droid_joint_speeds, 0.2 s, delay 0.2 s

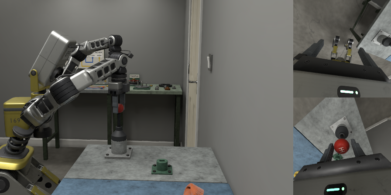R joints 133 49 -103 93 -61 108 -106, 409 -249 1007, 0 0 -100, 47 89 0, 55. L joints 151 15 -123 73 -32 100 -134, 403 89 1088, 0 0 -100, 0 -100 0, 110. Torso joints 224. Base. Camera 360 -1569 1294, 12 98 -18, 99 -12 1

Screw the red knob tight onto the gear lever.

[0.15, -0.02, -0.20, 0.01, 0.07, -0.10, 0.45, 0.70, 0.00, 0.00, 0.00, -0.01, 0.00, 0.01, 0.00, 0.00, -0.002, 0.000, 0.000, 0.00]
